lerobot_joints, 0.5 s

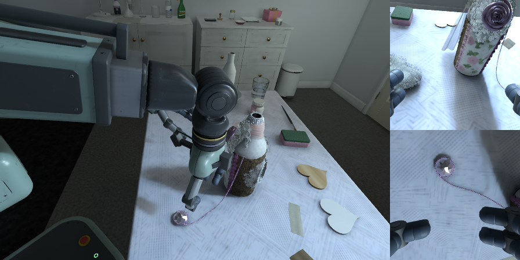R joints 40 81 21 1 -80 -49, 385 -451 882, 1 0 -100, 99 15 1, 47, tips 0 -33 129, 12 31 130, -12 31 130. L joints -32 70 84 63 -34 21, 533 -274 901, 33 -79 -52, -87 -46 15, 113, tips 0 66 145, 12 -64 146, -12 -64 146. Torso joints 690. Camera 137 -611 1274, 63 49 -60, 64 -77 4
{"right_j1.pos": 40.2, "right_j2.pos": 80.5, "right_j3.pos": 20.7, "right_j4.pos": 0.5, "right_j5.pos": -79.9, "right_j6.pos": -48.8, "right_grip.pos": 38, "right_thumb_x.pos": 0.0, "right_thumb_y.pos": -32.9, "right_thumb_z.pos": 129.3, "right_index_x.pos": 11.5, "right_index_y.pos": 31.5, "right_index_z.pos": 130.3, "right_middle_x.pos": -11.5, "right_middle_y.pos": 31.5, "right_middle_z.pos": 130.3, "left_j1.pos": -31.9, "left_j2.pos": 70.1, "left_j3.pos": 84.0, "left_j4.pos": 63.5, "left_j5.pos": -33.7, "left_j6.pos": 20.9, "left_grip.pos": 90, "left_thumb_x.pos": 0.0, "left_thumb_y.pos": 65.9, "left_thumb_z.pos": 145.5, "left_index_x.pos": 11.5, "left_index_y.pos": -64.4, "left_index_z.pos": 146.5, "left_middle_x.pos": -11.5, "left_middle_y.pos": -64.4, "left_middle_z.pos": 146.5, "t1.pos": 689.6}

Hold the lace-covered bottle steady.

{"right_j1.pos": 37.5, "right_j2.pos": 69.8, "right_j3.pos": 11.5, "right_j4.pos": 0.6, "right_j5.pos": -68.8, "right_j6.pos": -26.3, "right_grip.pos": 38, "right_thumb_x.pos": 0.0, "right_thumb_y.pos": -33.0, "right_thumb_z.pos": 129.2, "right_index_x.pos": 11.5, "right_index_y.pos": 31.7, "right_index_z.pos": 130.0, "right_middle_x.pos": -11.5, "right_middle_y.pos": 31.7, "right_middle_z.pos": 130.0, "left_j1.pos": -34.4, "left_j2.pos": 60.3, "left_j3.pos": 181.3, "left_j4.pos": 96.9, "left_j5.pos": -39.5, "left_j6.pos": -23.5, "left_grip.pos": 90, "left_thumb_x.pos": 0.0, "left_thumb_y.pos": 66.2, "left_thumb_z.pos": 145.4, "left_index_x.pos": 11.5, "left_index_y.pos": -64.8, "left_index_z.pos": 146.4, "left_middle_x.pos": -11.5, "left_middle_y.pos": -64.8, "left_middle_z.pos": 146.4, "t1.pos": 689.6}
